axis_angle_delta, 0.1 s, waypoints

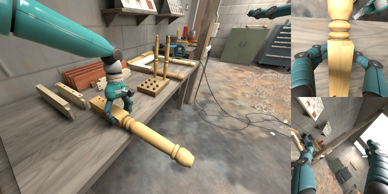R 532 -356 1111, 94 -6 35, -34 -44 83, 126, tips 0 -75 146, 12 74 147, -12 74 147. L 511 87 713, -22 -1 -98, -76 63 16, 47, tips 0 31 145, 12 -33 146, -12 -33 146. Base. Head -3 35. Camera 195 -4 1030, 82 -4 -58, -5 -100 0

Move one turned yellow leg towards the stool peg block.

right position: 0.0 0.0 0.0; thumb: 0.0 0.0 0.0; index: 0.0 0.0 0.0; middle: 0.0 0.0 0.0
left position: 0.0 0.0 -0.3; rotation: 0.70 0.59 0.40 0.3; gripper: 4.9; thumb: 0.0 0.1 0.0; index: 0.0 -0.2 0.0; middle: 0.0 -0.2 0.0
base: 0.0 0.0 0.0
head: 0.1 0.0
